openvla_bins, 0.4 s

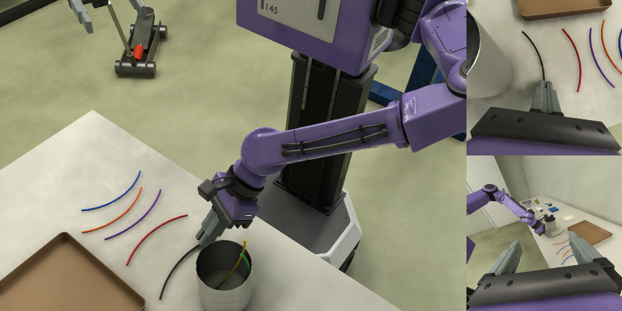R -221 -261 843, 49 78 -38, -86 38 -34, 94. L -51 152 844, -49 75 43, -47 -65 60, 3. Camera 742, 0 -68 -74

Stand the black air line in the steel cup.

128 128 128 128 128 128 255 132 88 86 119 148 132 12
